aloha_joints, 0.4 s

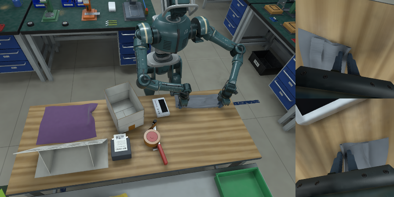R joints 63 14 -92 88 65 -82 -3, 402 -7 15, -2 -2 -100, -98 18 2, 15. L joints 68 50 -94 85 -103 69 116, 475 300 14, -2 0 -100, 98 -21 -2, 15. Torso joints 446. Base. Camera 1110 -546 1167, -58 22 -79, 29 96 5
[1.185, 0.871, -1.643, 1.480, -1.791, 1.203, 2.018, 0.13, 1.098, 0.249, -1.614, 1.537, 1.133, -1.426, -0.054, 0.13, 0.446, 0.000, 0.000, 0.000]

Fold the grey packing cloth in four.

[1.181, 0.887, -1.645, 1.503, -1.798, 1.198, 2.028, 0.05, 1.093, 0.252, -1.617, 1.553, 1.127, -1.427, -0.041, 0.07, 0.446, 0.000, 0.000, 0.000]
